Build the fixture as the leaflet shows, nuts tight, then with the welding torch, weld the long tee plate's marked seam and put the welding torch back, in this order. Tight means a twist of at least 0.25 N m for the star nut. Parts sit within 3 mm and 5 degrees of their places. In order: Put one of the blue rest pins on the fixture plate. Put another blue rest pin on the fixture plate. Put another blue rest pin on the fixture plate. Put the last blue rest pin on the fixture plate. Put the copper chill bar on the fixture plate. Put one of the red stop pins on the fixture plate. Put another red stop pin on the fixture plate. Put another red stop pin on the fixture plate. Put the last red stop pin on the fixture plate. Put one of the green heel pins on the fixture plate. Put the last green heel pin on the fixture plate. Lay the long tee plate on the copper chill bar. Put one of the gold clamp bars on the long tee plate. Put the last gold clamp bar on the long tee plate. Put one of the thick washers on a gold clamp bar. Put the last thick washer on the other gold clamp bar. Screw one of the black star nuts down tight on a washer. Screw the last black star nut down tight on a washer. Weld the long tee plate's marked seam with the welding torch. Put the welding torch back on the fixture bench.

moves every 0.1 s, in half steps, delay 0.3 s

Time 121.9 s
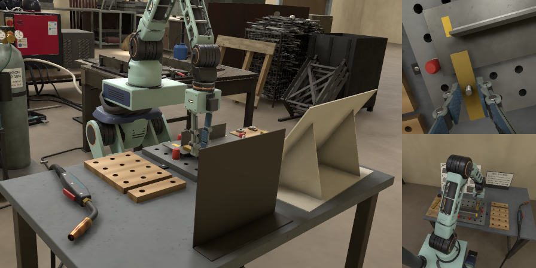C518 R503607549500600500573500568027e475476605

hold
R500494500
R500478500500502500500
R505458506500504500500
R519438522500504500500
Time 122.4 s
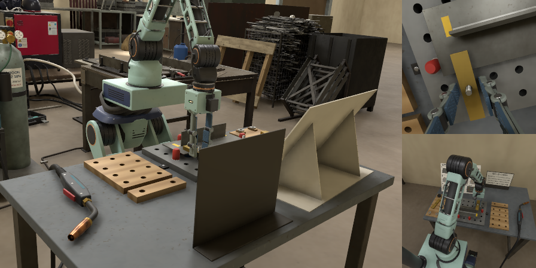C518 R503607549500600500574500568038e475476605

R536434540500506500500
R553458559500506500500
R567486572502506501500
R573500578502506501500
R572500580500506500500
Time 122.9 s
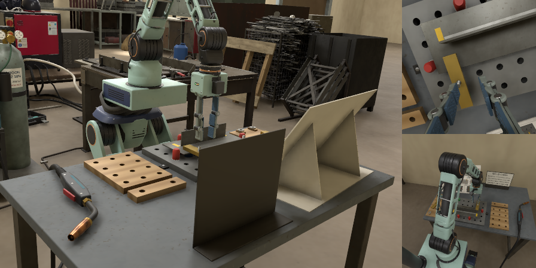C518 R510594557500600499577500564038e474469616

R573500578500504500500
R571500579502504501500
R569500577502506501500
R571500577501506498500
R573500578501506498500
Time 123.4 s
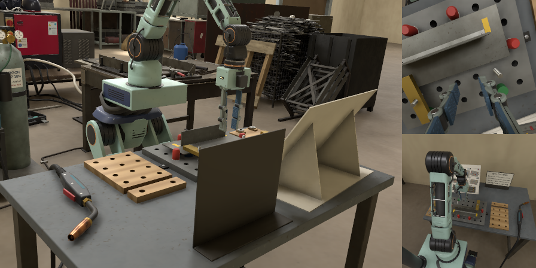C518 R530594578500600499580501560038e481468625

R572500580
R571500577500504500500
R571500577500506500500
R571500577501506498500
R571502577502506499500
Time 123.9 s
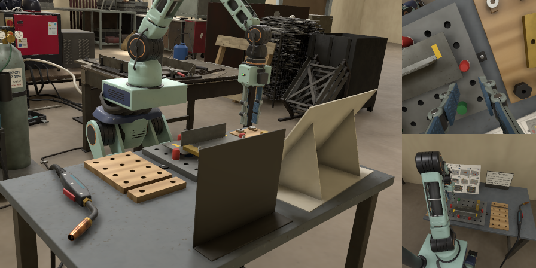C518 R550594600500600499583501556038e489469633

R571508577502506499500
R567522572500504500500
R553546559500504500500
R538566542
R519562520
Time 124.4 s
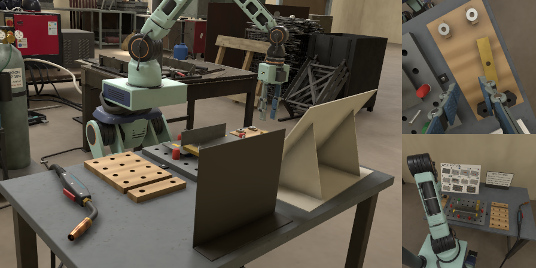C518 R568596620499600500586501552038e500475640

R507544506
R502520501
R500506500
hold
hold
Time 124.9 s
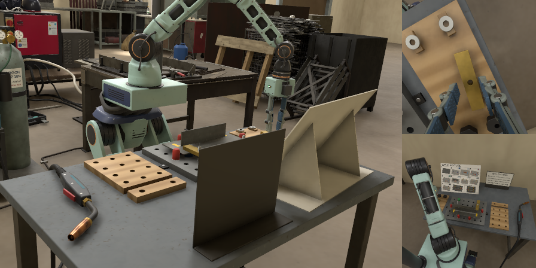C518 R574609626499600500586501551038e508482641

R502516499499498498500
R502530499499494498500
R502532499
R500522500
R500510500
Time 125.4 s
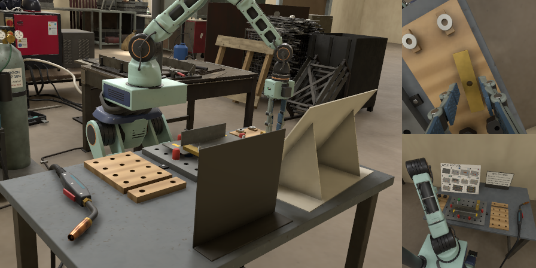C518 R574612626501600499585500552038e509483640

hold
R500500500
R500500500500500500462
hold
hold
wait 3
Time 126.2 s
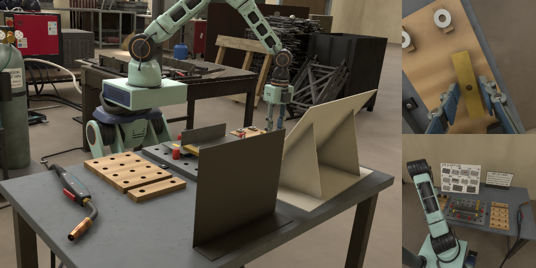C518 R574615626501600499585500553038e511484640

hold
hold
R500492500
R500474500500498500500
R497448495500496500500
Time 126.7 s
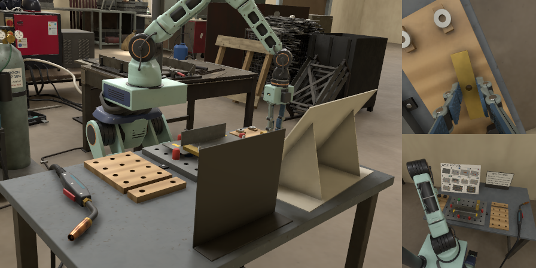C518 R574615626501600499585500553027e511484640

R489424486500494500500
R477414470500492500500
R464422454500492500500
R452444438502492501500
R444468427501492502500
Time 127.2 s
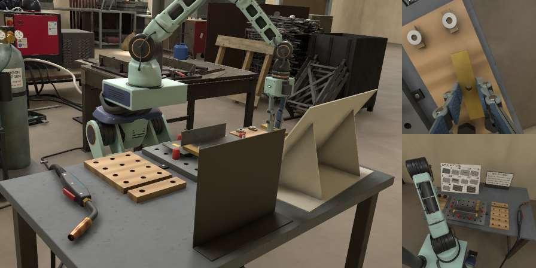C518 R573603624501600499583500556027e503477640

R440486422499492502500
R438494421498492499500
R434498418500494500500
R436498419499494502500
R440502420499494502500
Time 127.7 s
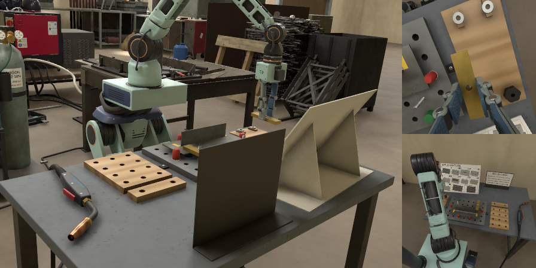C518 R557592603501600500578499563027e491470633

R441510424500492500500
R456520443500494500500
R476530470
R492526491
R498512499
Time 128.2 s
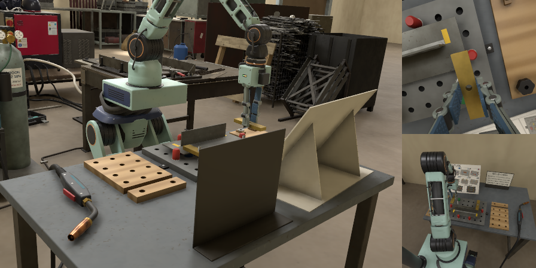C518 R542594584501600500574499567027e485470624

hold
hold
R502500501
R502506501
R502510501
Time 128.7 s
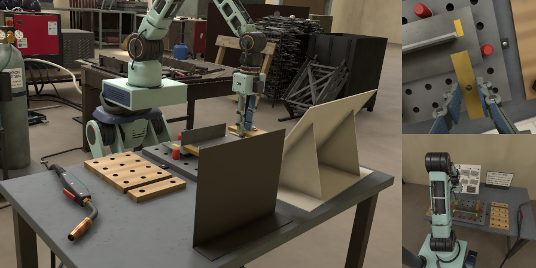C518 R540599582500600500574500567027e487471623

R500510500
R500508500500498500500
R500508500
R500510500
R500510500
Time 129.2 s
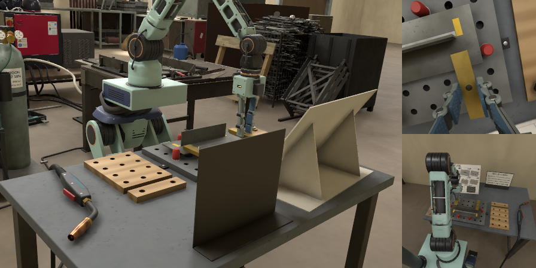C518 R541601582500600500573500568027e488473622

R500508500
R500508500
R500510500
R500510500
R500510500
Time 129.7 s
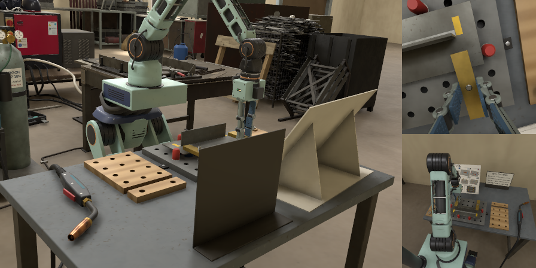C518 R541604582500600500573500568027e489474621

R500508500
R500508500
hold
hold
R500498500500500500500
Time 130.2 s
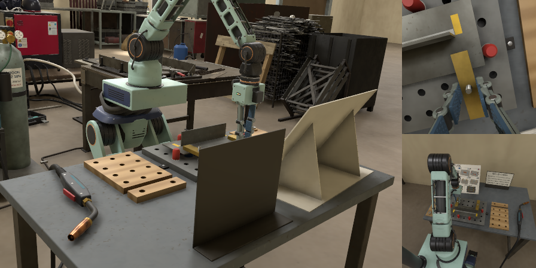C518 R541607582501600499573500568027e490475620

hold
hold
hold
R500500500500500500511
hold
hold
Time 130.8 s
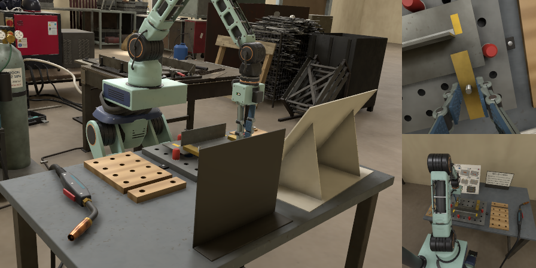C518 R541607582501600499573500568027e490475620

hold
R500500500
R500488500
R499472502
R501452519
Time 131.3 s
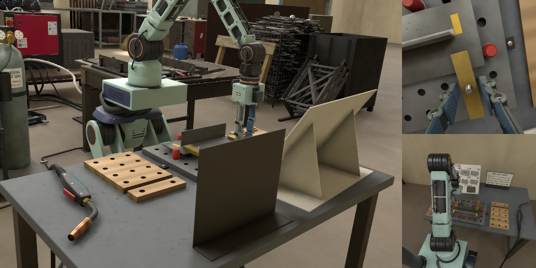C518 R541607582501600499573500568038e490475620

R502442542
R505456568
R505482589
R508498600
R508502600
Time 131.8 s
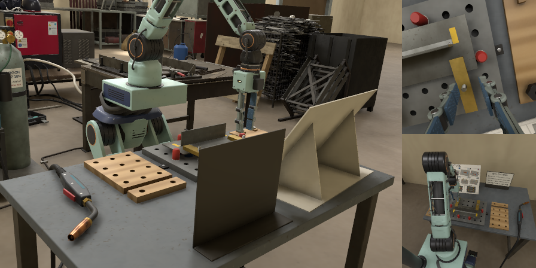C518 R541595591501600499573500568038e485468628

R506502600502502501500
R506500602
R506502600
R507512598
R505534581
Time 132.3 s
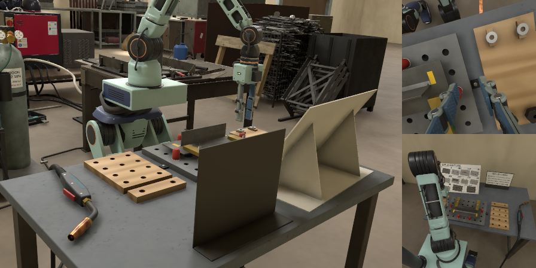C518 R543595618501600499574500567038e482464640

R504556564
R504558537
R500546515500500500500
R499524502
hold
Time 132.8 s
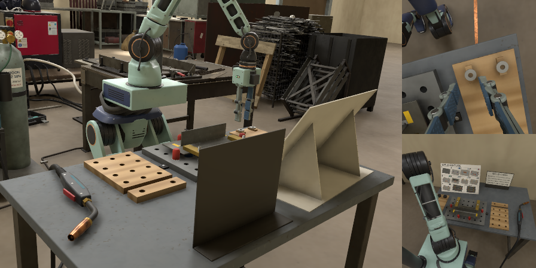C518 R544605638500600499574500567038e489467645

hold
R500512500
R502524501
R502526499
R501518498
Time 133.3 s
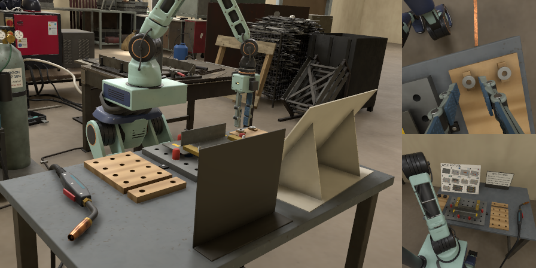C518 R544609638501600499574500567038e492469645

hold
hold
R499500502
R499500502500500500462
R500500500
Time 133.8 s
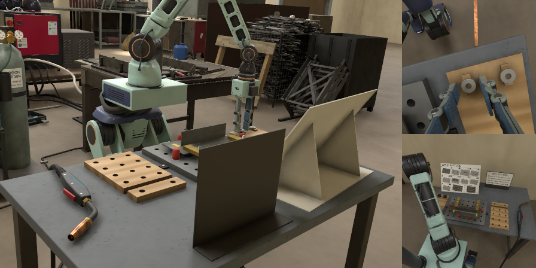C518 R544613638500600499574500567038e495471644

hold
hold
hold
hold
R500490500
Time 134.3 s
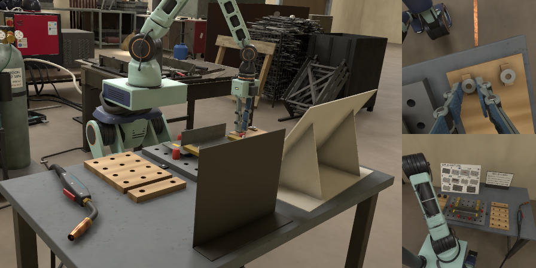C518 R544614638500600499574500567025e495470644

R500472500
R497448495
R494424486
R484414468
R475422449
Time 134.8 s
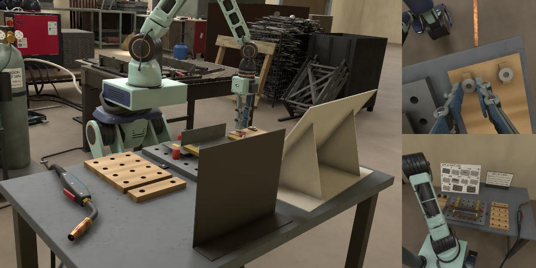C518 R544607637501600499574500567025e490468645

R468440430
R463460414
R458480408
R457492406
R455500405
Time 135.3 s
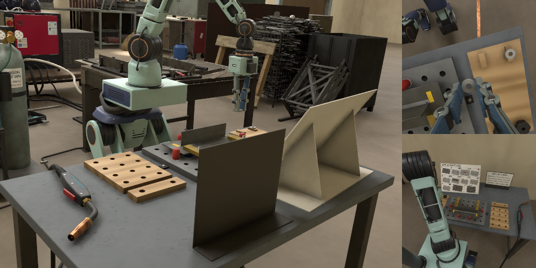C518 R537589622501600500574500567025e474461643

R457502406
R457500406
R455500404
R457500404
R455500405
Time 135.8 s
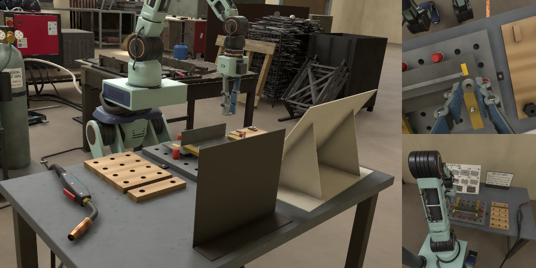C518 R525588596500600500574500567025e471461636

R455500405
R457500406
R455502404
R457502406
R461514413
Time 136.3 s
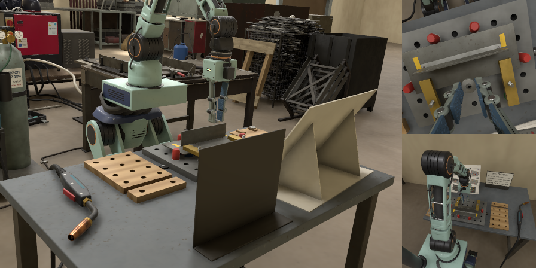C518 R512588567500600500574500567025e472464626

R467536428
R477550451
R490548476
R498532493
R500514500
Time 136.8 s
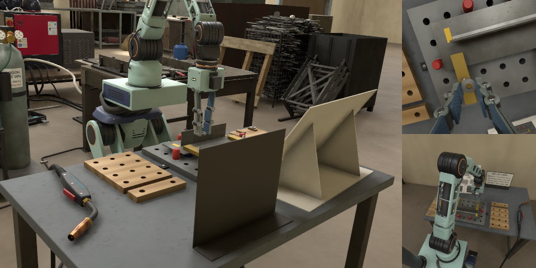C518 R504595549500600500574500567025e473471612

R499502502500500500500
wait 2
R502502501
R502508501
R502512501
R500512500
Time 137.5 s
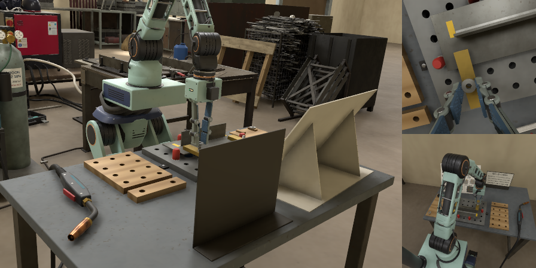C518 R503599548500600500574500567025e475473610

R500510500
R500512500
R500512500
R500512500
R500510500
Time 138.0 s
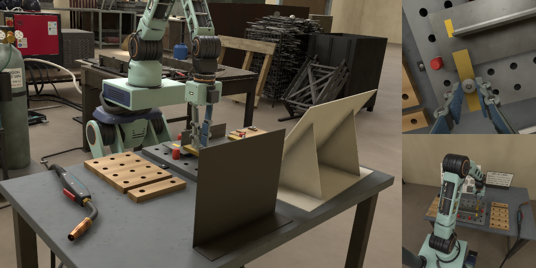C518 R503602548500600500574500567025e475474608

R500510500
hold
hold
R500500500
hold
